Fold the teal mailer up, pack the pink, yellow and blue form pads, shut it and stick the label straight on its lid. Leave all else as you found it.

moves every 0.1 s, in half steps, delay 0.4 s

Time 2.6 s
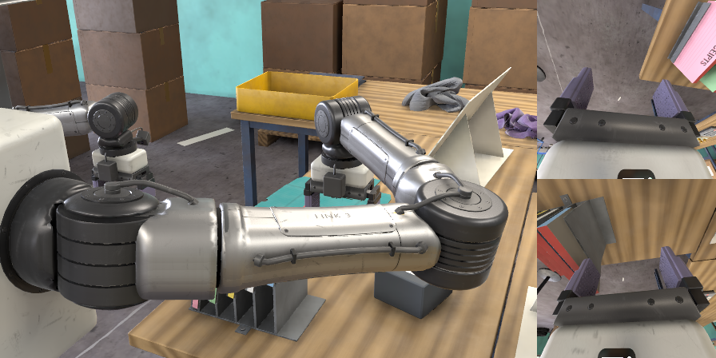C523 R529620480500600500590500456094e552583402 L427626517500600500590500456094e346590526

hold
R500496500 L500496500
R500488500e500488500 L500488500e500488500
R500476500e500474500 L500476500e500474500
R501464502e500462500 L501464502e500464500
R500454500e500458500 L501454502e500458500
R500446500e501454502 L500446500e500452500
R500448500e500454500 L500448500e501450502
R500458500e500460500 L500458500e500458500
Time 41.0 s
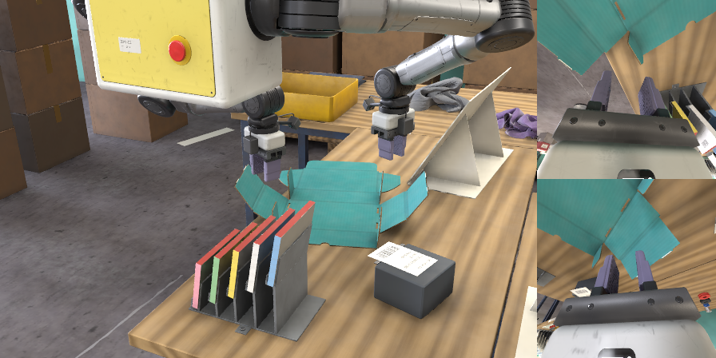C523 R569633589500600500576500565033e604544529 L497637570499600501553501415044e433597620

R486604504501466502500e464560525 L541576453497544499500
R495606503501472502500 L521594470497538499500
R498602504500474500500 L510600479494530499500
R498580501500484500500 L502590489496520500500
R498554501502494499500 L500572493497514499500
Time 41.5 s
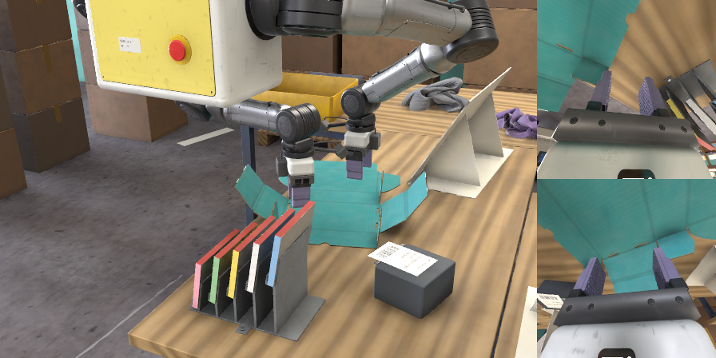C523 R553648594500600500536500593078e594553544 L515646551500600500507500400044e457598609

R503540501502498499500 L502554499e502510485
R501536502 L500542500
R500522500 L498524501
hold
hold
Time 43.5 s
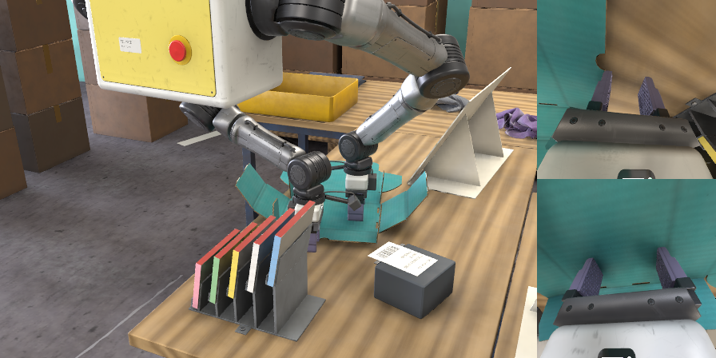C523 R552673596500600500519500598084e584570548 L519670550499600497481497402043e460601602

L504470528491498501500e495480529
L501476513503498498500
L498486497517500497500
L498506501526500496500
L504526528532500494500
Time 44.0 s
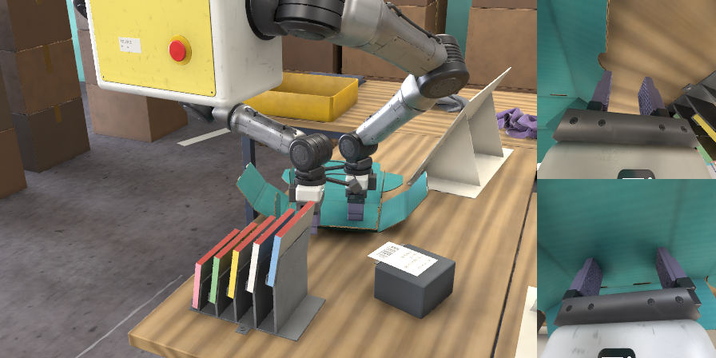C523 R552673596500600500518500598084e584570548 L520662554498599489481489403043e458598608

L502546529532500494500
L499556513527500495500
L498550508517500497500
L500534514
L501508521497500502500
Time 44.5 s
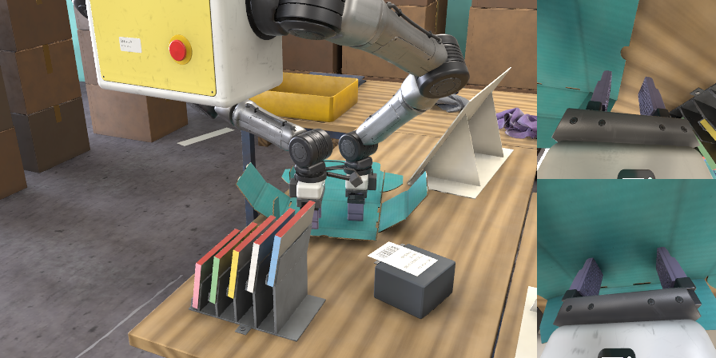C523 R552673596500600500518500598084e584570548 L521661559501600504481505402044e461596609

L501486521490498504500
L503468524485500502500
L504462528481500503500
L506462539482500502500e487474544
L506470546487498501500e490474540
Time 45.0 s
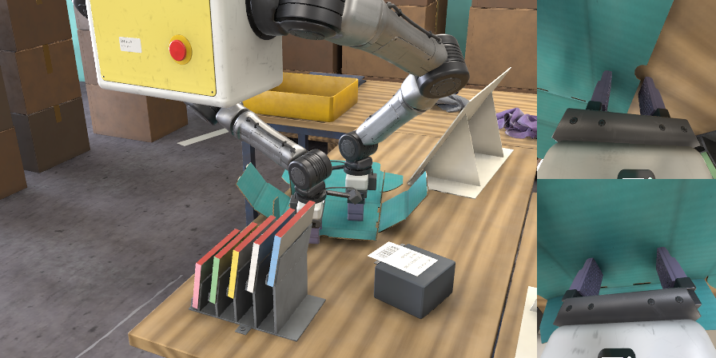C523 R552673596500600500518500598084e584570548 L522671563503599517481517403044e461598605

L506486551494498502500
L506502551
L503508538
hold
hold
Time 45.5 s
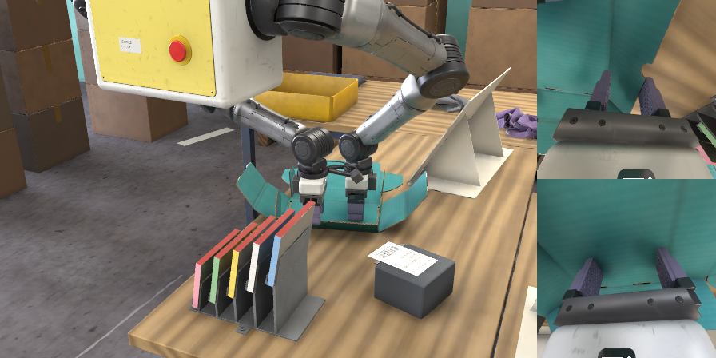C523 R552673596500600500518500598084e584570548 L523662569501600500480501402045e458592614

hold
L498504504501498502494
hold
hold
hold
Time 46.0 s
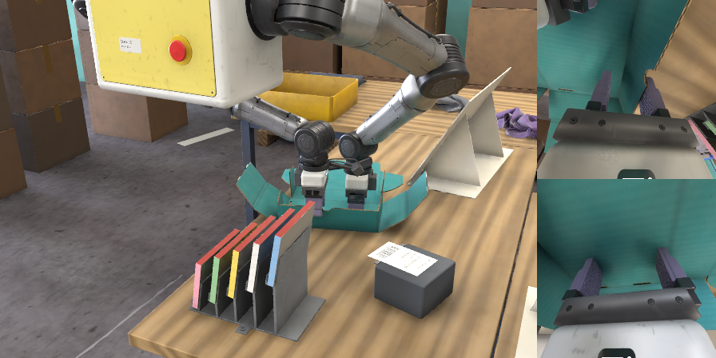C523 R552673596500600500518500598084e584570548 L524662575500600500481500402044e457591616

L498502504503500501494
hold
L497502502500498500494
L497502502500498500500
L495502503500498500494
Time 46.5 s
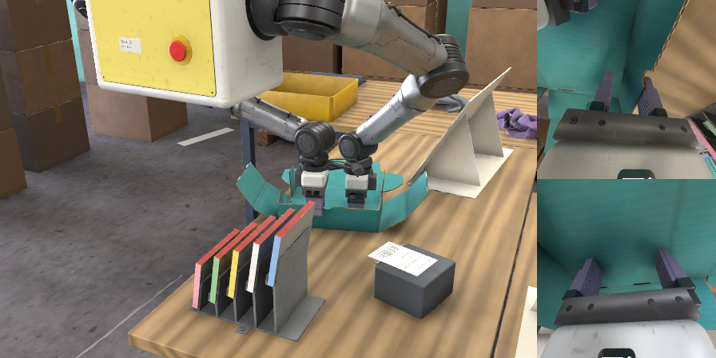C523 R552673596500600500518500598084e584570548 L524662575500600500481500402035e458591616

hold
L496504505501500502494
hold
L497502502500500500494
hold
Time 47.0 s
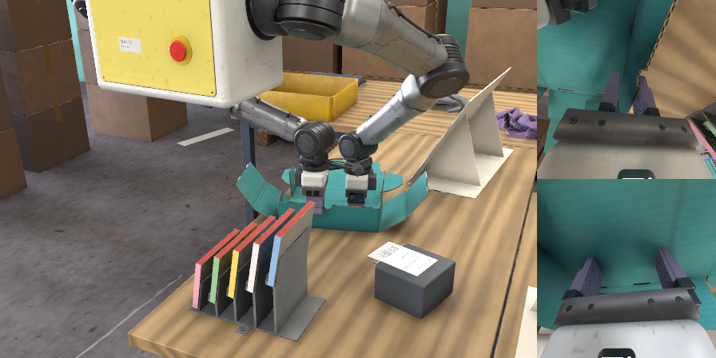C523 R552673596500600500518500598084e584570548 L524662575500600500481500402024e457591616

L497502502501498502496
hold
L497502502500500500497
L497502502500500500500
L497502502500498500497
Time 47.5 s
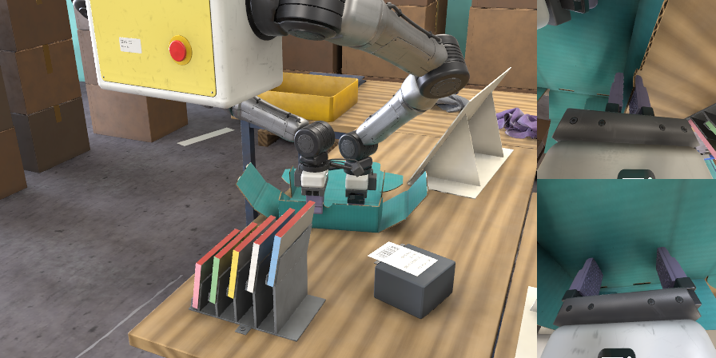C523 R552673596500600500518500598084e584570548 L524662576500600500481500402009e457591616

hold
hold
L497502499500496500504
R501502502
R506470517e506476510
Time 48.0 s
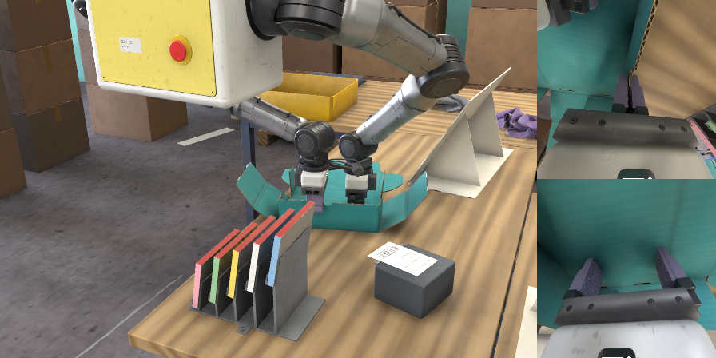C523 R552673596500600500518500598084e584570548 L524662576500600500480500402003e457591616

R520452547e503466519
R533460578e486480530 L498502501498498501500
R543484587e470502531
R547492579e466510529
R555494553e479508516
R559500519
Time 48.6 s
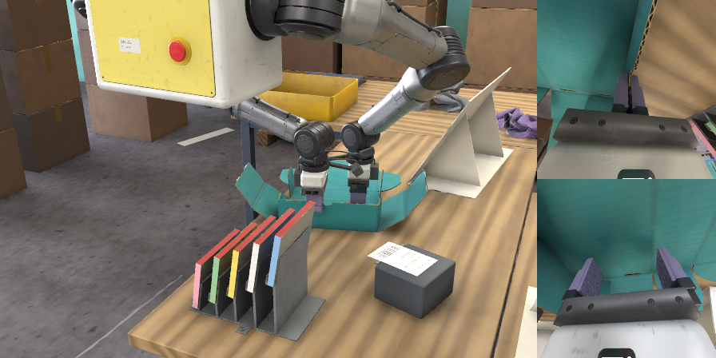C523 R555667602500600500518500598084e585566550 L524662576500600501481501402002e458591616

R547502499
R526500496
hold
hold
hold
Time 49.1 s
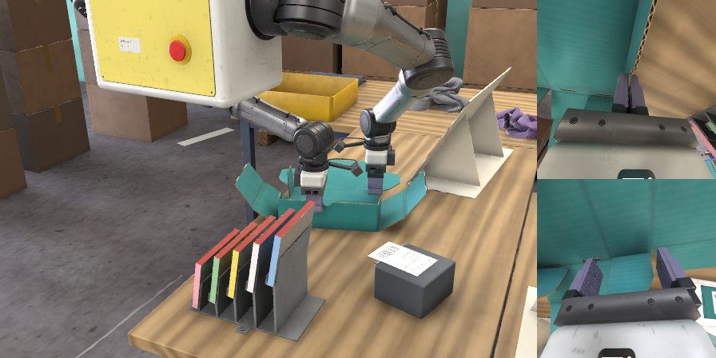C523 R569666616500600500518500598084e579567555 L524662576500600501481501402003e457591616

R499500487500500500495
R499496472
R497488469
R496480472
R492478469
R493476467
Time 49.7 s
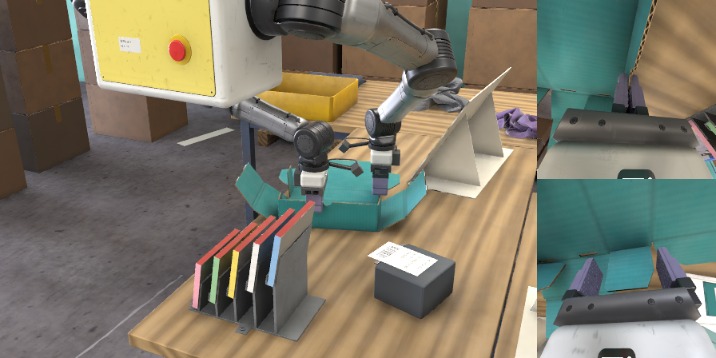C523 R570665615500600500518500598084e581567553 L524662576500600501481501402003e457591616

R492478460e525474484
R491482456
R491488451
R491494449496502500500
R490500447
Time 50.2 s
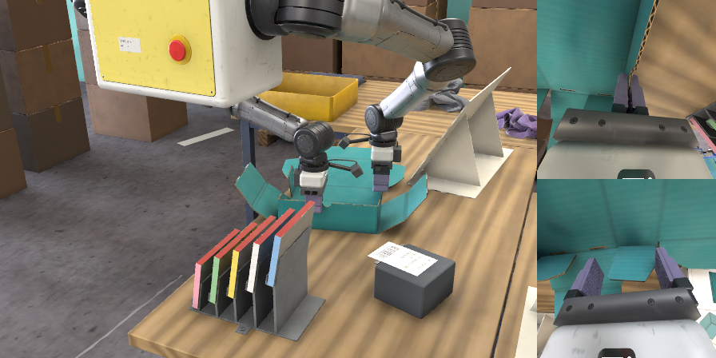C523 R569660609500600502518498598080e588561548 L523662575499600500478500402003e458591616

R489504448
R488510451
R490516454
R491524456
R492530458e500512493
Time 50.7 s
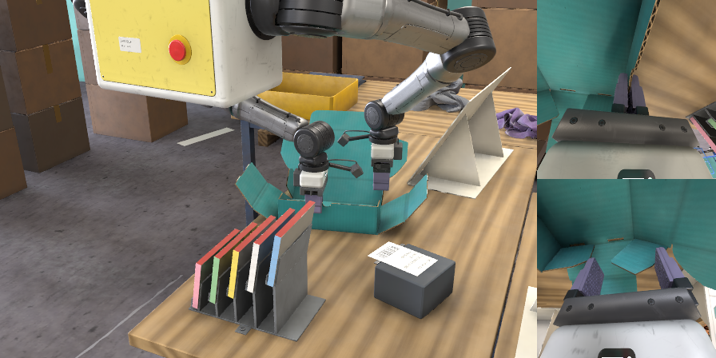C523 R568655599501600502519498598080e595556542 L523662575499600499478499402003e457591616

R494530468
hold
R495524492
hold
hold
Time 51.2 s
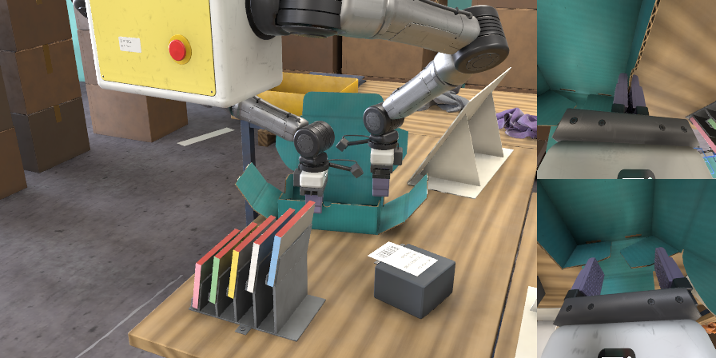C523 R566655590501600504519496598079e598555536 L524662575499600499478499402003e457591616

R493522485492504503500
R492522477492508503500
R495520473490508504500
R496514474
hold
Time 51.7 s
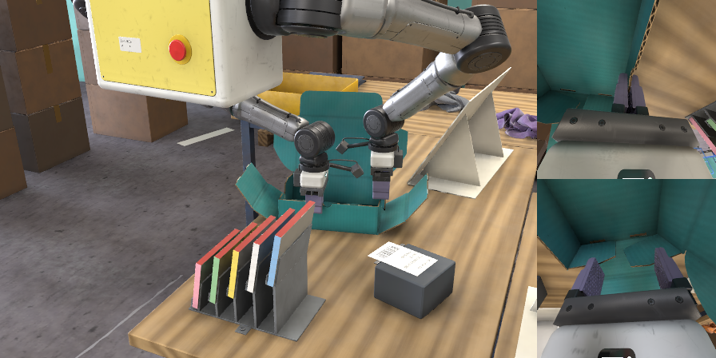C523 R566655588502600504519496598079e598555536 L524662575499600499478499402003e458591616

R495514482
hold
hold
hold
hold
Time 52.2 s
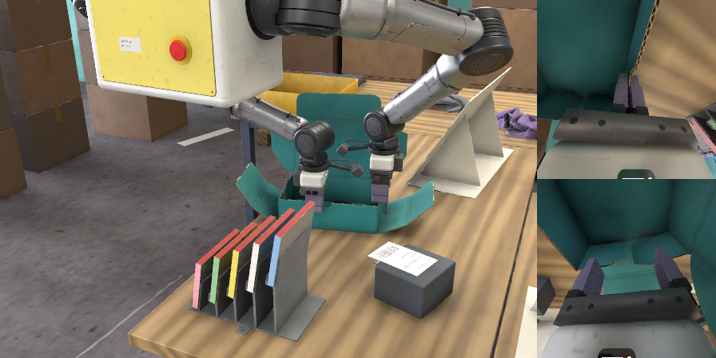C523 R566656585500600501523499597079e599555534 L524662575500600500478500402003e458591616

hold
hold
hold
R493514493 L500502504500492500540
R491514496 L500496504500492500540
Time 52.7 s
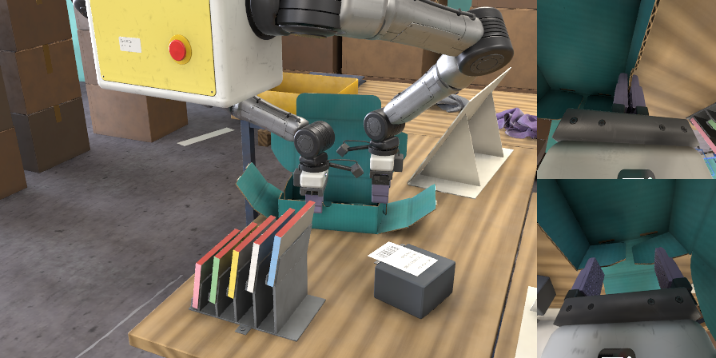C523 R566656585500600501523499597079e599555534 L524662575500600500478500402003e458591616

R491514496498500501500 L500462504502494499540
R491514496 L494424506502490499540
L465418512496472498538
L433436521492452495500
L409454532491442494500e394500546
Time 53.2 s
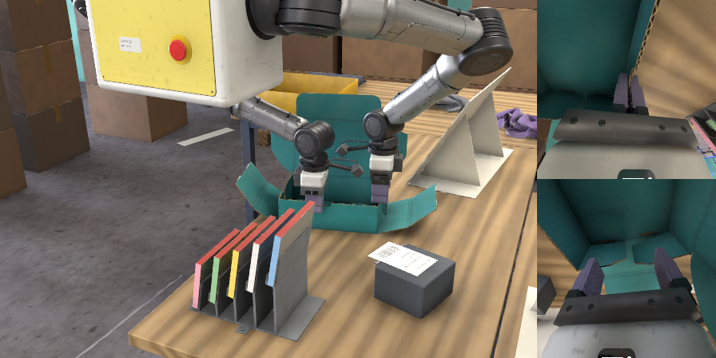C523 R565656585501600501524499597079e599555534 L524661575500600500479500402007e457591616

R493514497 L401466534490442495500
L399474538490442495500
L395482540490440495500
L396490542490440495500
L397496544490440495500
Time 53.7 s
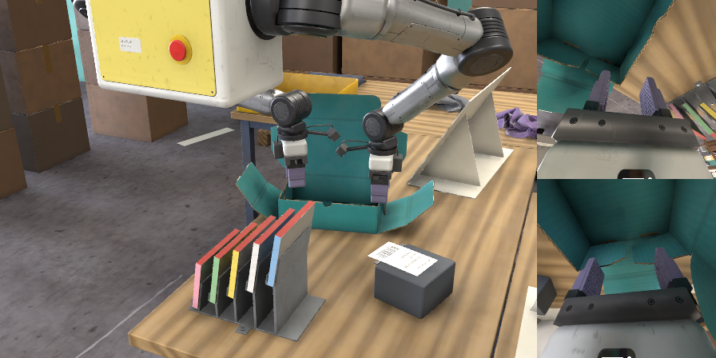C523 R565656585501600501524499597079e599556534 L510644581505600497513496401050e443587626

L401504549491440494500e364476494
L404512551492442495500
L413526553492442495500
L427540553491440496500
L459560554491440496500
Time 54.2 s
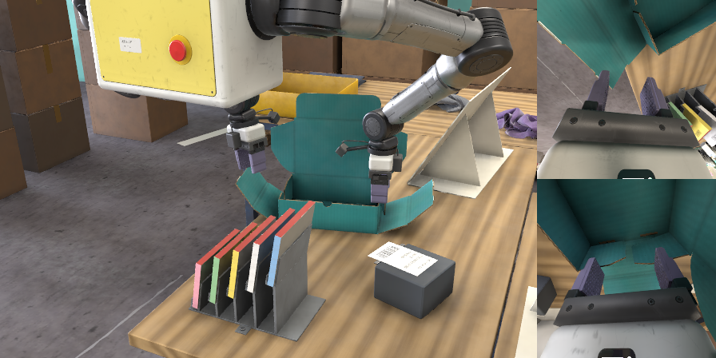C523 R565656585501600501524499597079e599556534 L484640592514599492562485423050e407587630

L490570551491446496500
L505548530495466496500
L502518511499488498500
hold
hold
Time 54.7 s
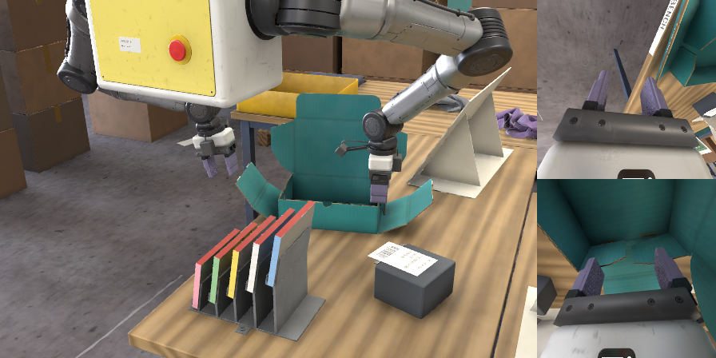C523 R565656585501600501524499597079e599556534 L467651606522597494592478468050e380581625

hold
hold
hold
L496498498
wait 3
L525502494496500486500
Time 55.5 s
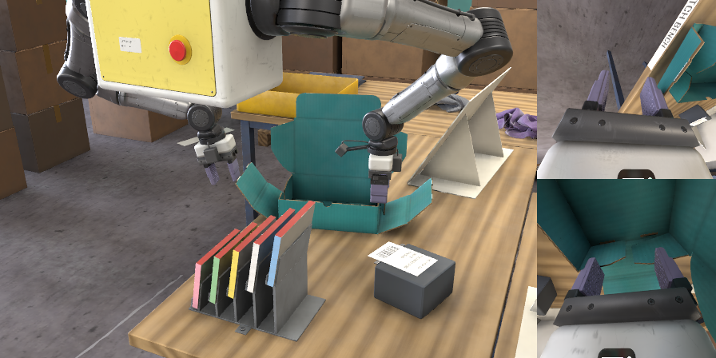C523 R565656585500600501524499597079e599556535 L468655609523597494594476477050e380584623

L553502486493500474500e512514497
L559498481491500468500e511514495
L555492486493500467500
L554492487493500467500
L566494484492500465500
L575496481490500466500
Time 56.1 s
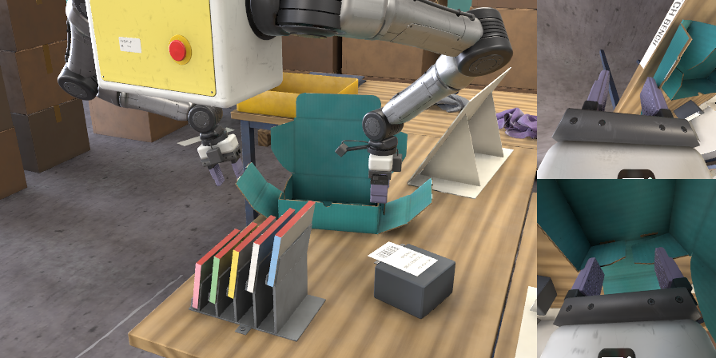C523 R565656585500600501524499597079e599556535 L473655607532594492592467478050e381585622

L574494482491500468500
L569502482493500474500
L563510484497500481500e543530489
L560514483498500485500e546528490
L557514485497500488500e546526490
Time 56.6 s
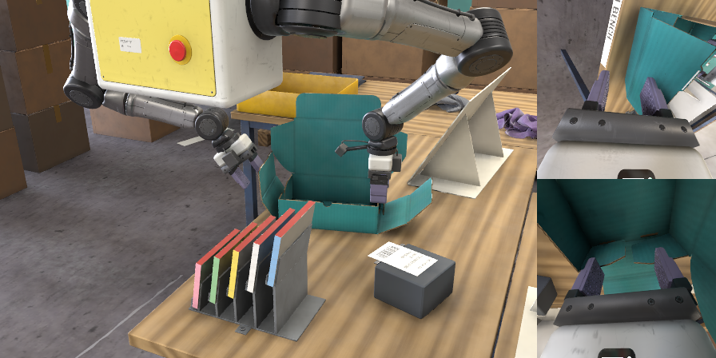C523 R565656585500600501524499597079e599556535 L490653603559579485577439481050e385590619

L536514489500500507500e541520493
L517510494506500525500e539512499
L510510496508500535500
L506512498510500539500
L504512500508500540500
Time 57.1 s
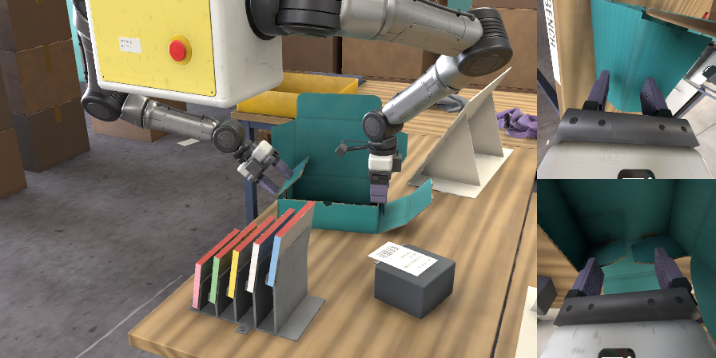C523 R565657585500600501524499597079e599556535 L507655599573566482564425484049e396598616

L502512499508500540500
L502516499511500540500
L499518498511500540500
L499520498508500540500
L499520498508500540500
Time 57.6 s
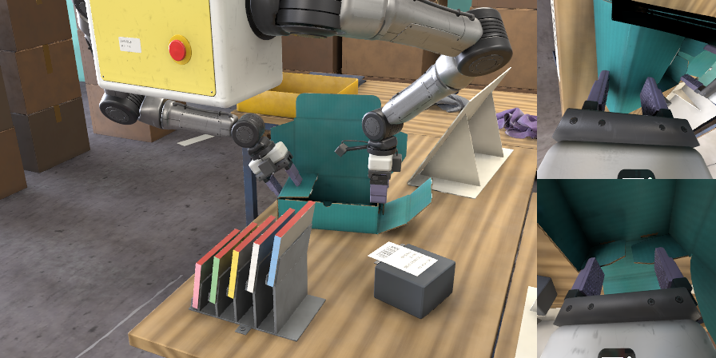C523 R565656585500600501523499597079e599556535 L510657599552584487582447480050e407600617

L497520499510500539500
L496520500510500539500e566494499
L491522501510500539500
L489522505509500537500
L486524504509500537500
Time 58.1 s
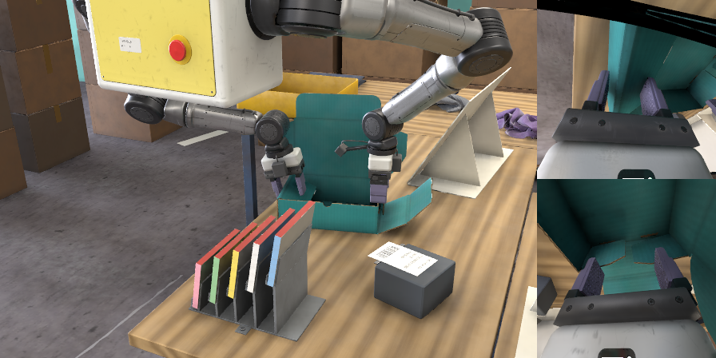C523 R565656585500600501523499597079e599556535 L511662598520598495595479477050e423601617

L485524502509500537500
L491514501505500523500
L493506500
L494502502501500502500
hold
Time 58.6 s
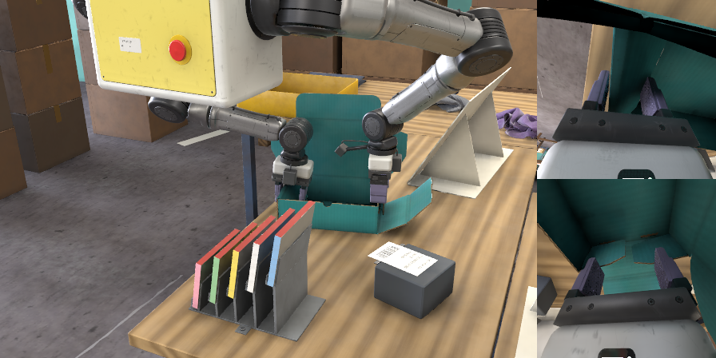C523 R565656585500600501523499597079e599556535 L509667599486599503596514477050e438600615

hold
L491498501500500500493
L485498502
L482498505
L483498503
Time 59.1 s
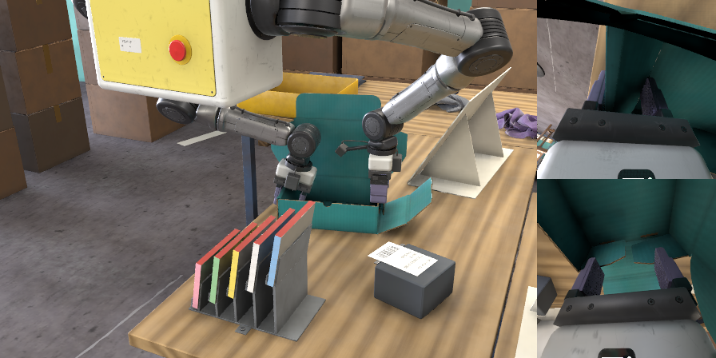C523 R565656585500600501523499597079e599556535 L508669599476597506594524477050e443600614

hold
L488502500501500502493
hold
L488504500500500504493
hold
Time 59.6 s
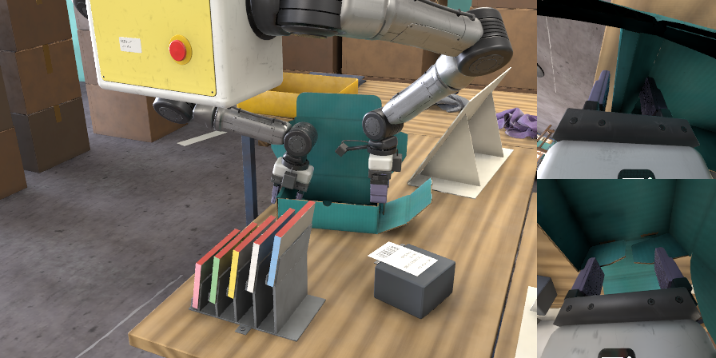C523 R565656585500600501523499597079e599556535 L506668600477597505595523477044e440600615

L491504501499500503493
L493502500498500494500
L494502499496500486493
L497500499495500482500
L501500497494500480493
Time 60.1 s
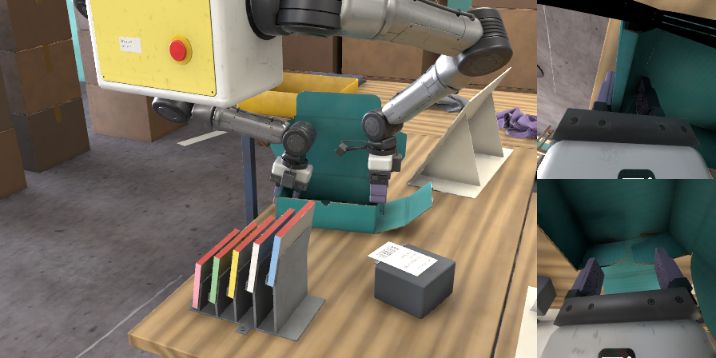C523 R564656585500600501523499597079e599556535 L506668600478597505595523477034e439600615

L503500498494500480500
L499504498496500486493
Le494496506
L499502498500500500495
hold
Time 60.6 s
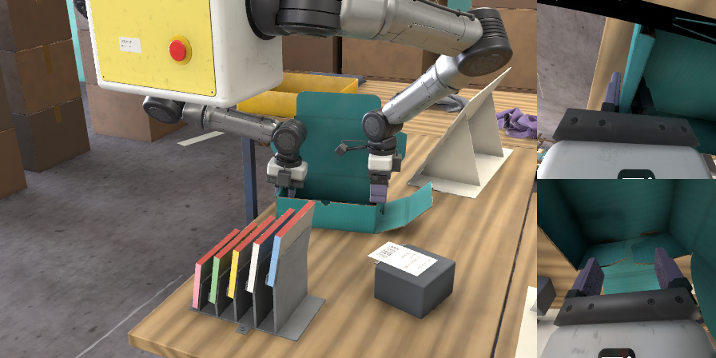C523 R565656585500600501523499597079e599556535 L506668600491600502597509477018e433601616

L501500497500500500496
hold
hold
R499500498500500500500 L499500498
L499500498500500500497
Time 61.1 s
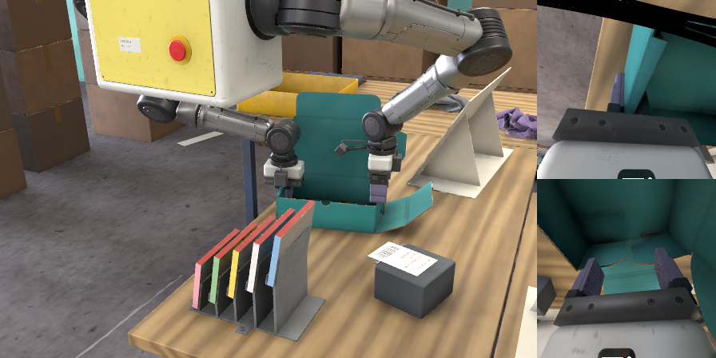C523 R564656585500600501523499597079e599556535 L506668600498600501597502477010e430600617

hold
hold
hold
L502500499500500504500
L503498501501500509500
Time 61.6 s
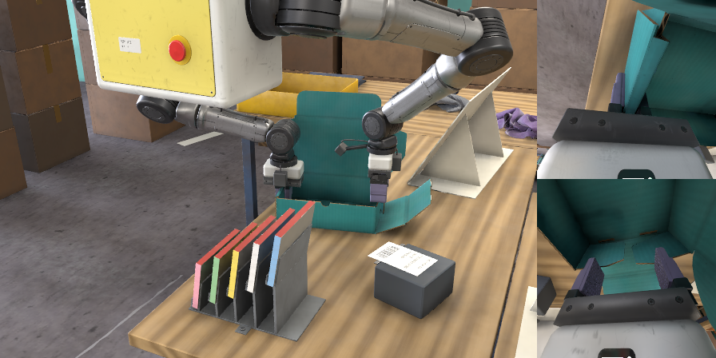C523 R565656585500600501523499597080e599555534 L505668600498600501597502477009e429600617

L504500500501500502500
L506504498497500492500
L503502498497500492500
L503498498
hold
hold
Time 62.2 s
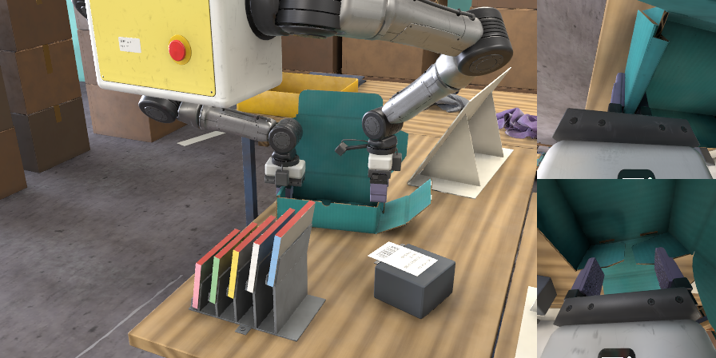C523 R565656585500600501523499597079e599555534 L506668600497600501597504477009e431600617

hold
L502508499
L502518499
L501526497
L499532498499500498508
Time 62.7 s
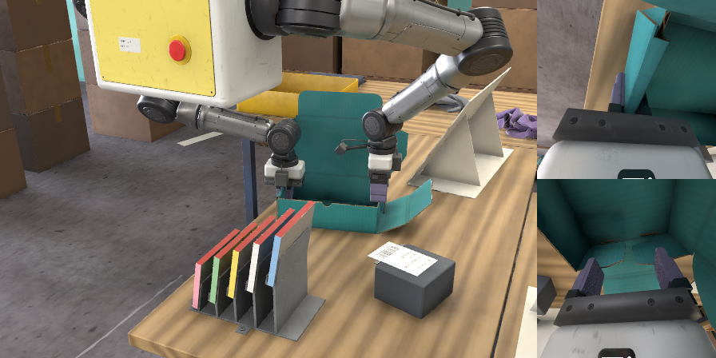C523 R565656585500600501523499597079e599555534 L506668600499600500597501477009e430600617

L499540498
L499546498500500500508
L499544498499500498508
hold
L498534497499500498508
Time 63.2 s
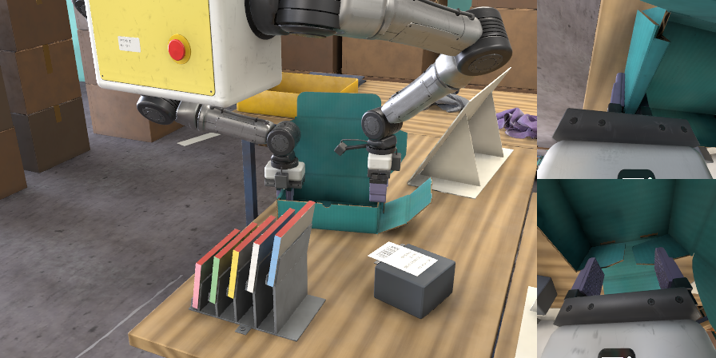C523 R564656585500600501523499597079e599555534 L507670600500600500597500477009e430601616

hold
hold
hold
hold
hold
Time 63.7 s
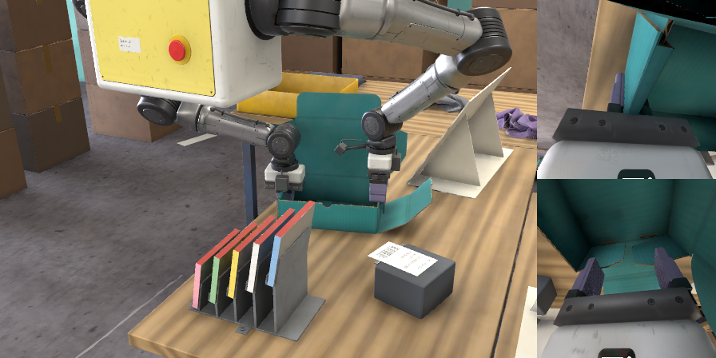C523 R564656585500600501523499597079e599555535 L507671600500600500597500477010e430602615

R501482494500500500494 L498520497
R506460494500504500500 L498508497
R525442494499524503500 L498506497
R543440489497548507494
R560448483495560508500 L499506498
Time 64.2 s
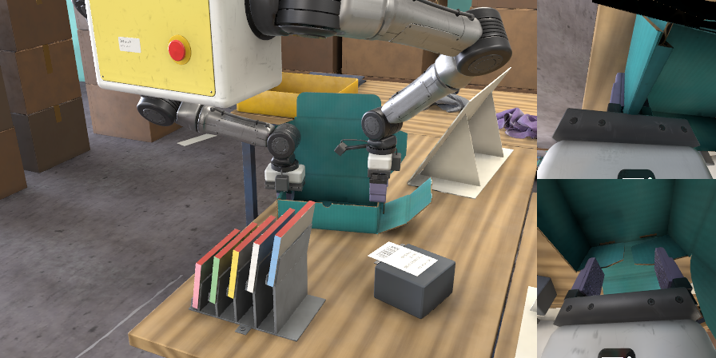C523 R564656586500600501523499597079e599555535 L507671600500600500597500477010e430602615

R569460482494560509494e525470449
R574472482494560509500
R573482485495560508494
R572492483494562506500
R569500482494562506494
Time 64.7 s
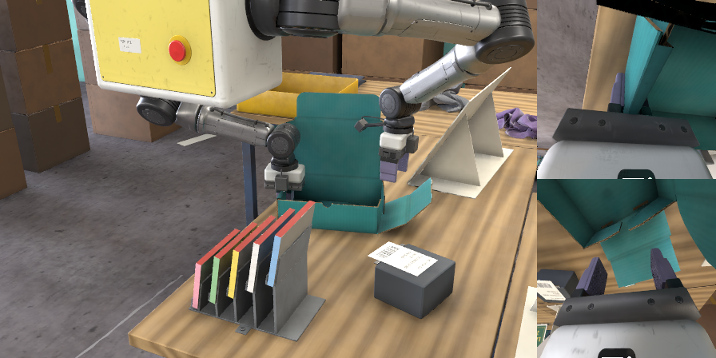C523 R574642583496600499555503584064e605548525 L507671600500600500597500477009e430602616

R568510483495560508500
R564520485495560508500e502508480
R558528487495560508500
R546540490495560508500
R524556497496558512500
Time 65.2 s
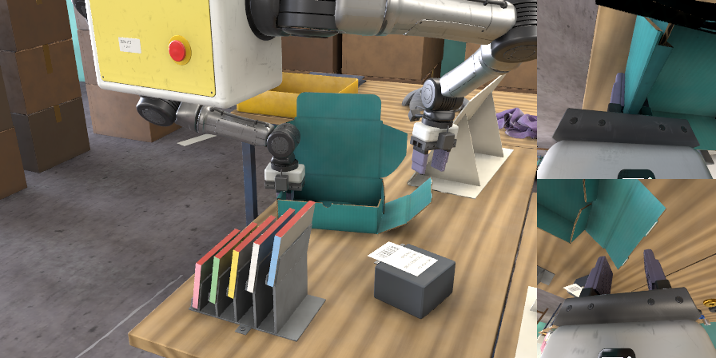C523 R593639578488599499590511541050e609545514 L507671600500600500597500477009e430602616

R504564502497554514500
R497544502498534508500
hold
hold
hold
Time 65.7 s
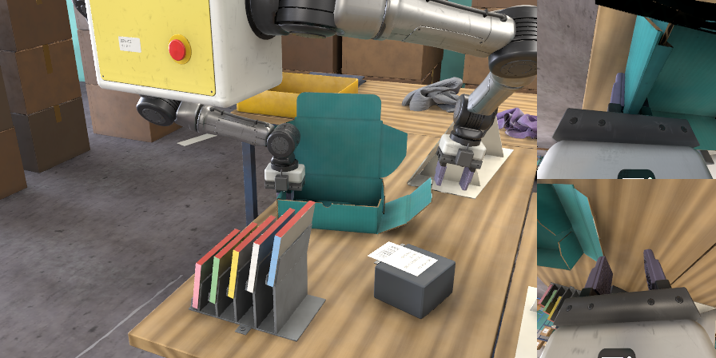C523 R604649576479598503597521488050e608552511 L507671600500600500597500477009e430601616

R479520501504500514500
R457534506507500526500
R440518510507500533500e488532500
R436488515508500535500e495516496
R430478516510500534500
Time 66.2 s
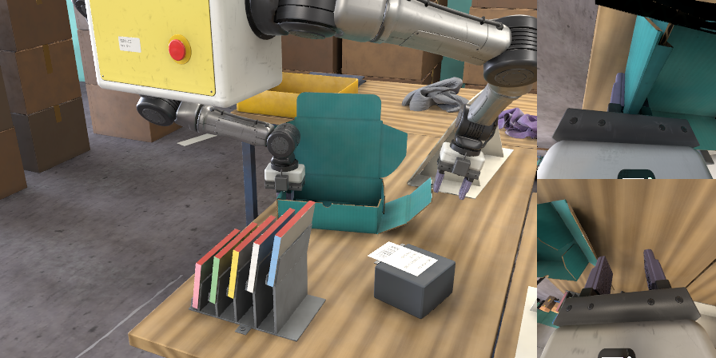C523 R604653577477597506595524478050e607556512 L507671600500600500597500477009e430601615

R419482518510500534500
R415492518507500533500
R422494519506500532500
R426502518507500526500
R431510515506500520500e484528512
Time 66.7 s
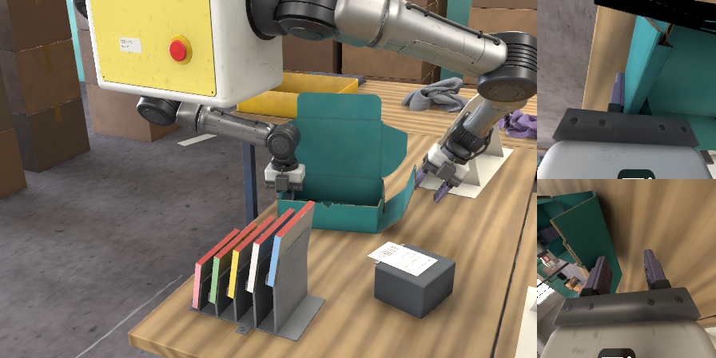C523 R588653580449585513583553481050e604562511 L507671600500600500597500477009e430602616

R438514513503500517500e484526515
R441516511503498512500e484524515
R460514508498500494500
R477512505494500475500
R489512502491500463500
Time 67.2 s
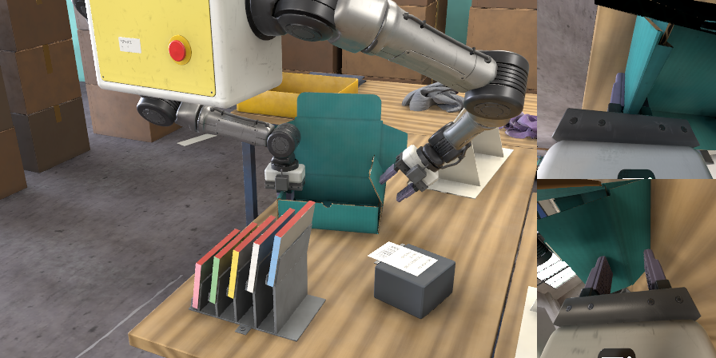C523 R569653585430569517567572484050e601570512 L507671600500600500597500477009e430602616

R493512500490500461500
R496512500490500461500
R496512500490498461500e501454554
R496514500492498460500
R497516499493500462500e490468556
